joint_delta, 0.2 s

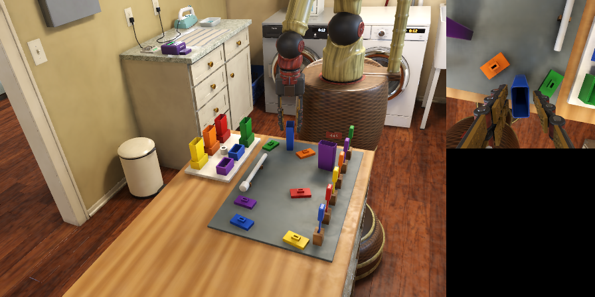R joints 19 -2 36 116 0 30 -28, 405 -130 101, -1 0 -100, 16 -99 0, 42. Torso joints 261. Base. Camera 1490 108 708, -77 -36 -53, -36 93 -10

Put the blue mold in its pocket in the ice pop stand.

R500501502500500495500500 B500500500
